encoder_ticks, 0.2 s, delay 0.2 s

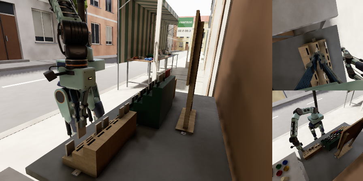R joints 66 64 30 60 -30 62 -125, 430 -517 167, 1 -1 -100, -100 4 -1, 6. Torso joints 433. Base. Camera 763 -888 422, -33 90 -29, 93 36 4
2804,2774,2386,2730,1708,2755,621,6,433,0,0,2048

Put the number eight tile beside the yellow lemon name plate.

2818,2622,2419,2983,1709,2681,733,0,433,0,0,2048
